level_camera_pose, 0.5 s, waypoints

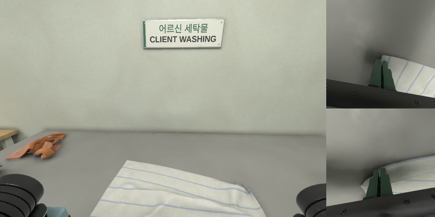R 230 390 119, 0 100 10, -99 2 -13, 3. L -222 391 135, 2 100 9, 3 -9 100, 2. Base. Head 3 17. Camera 424, 0 30 95, 100 0 0
R557598280500600510401502487003 L445598284502600509503491600002 B500500500 E500500

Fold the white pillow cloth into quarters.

R558599280500600510401502487001 L445600283502600509503491600000 E500501
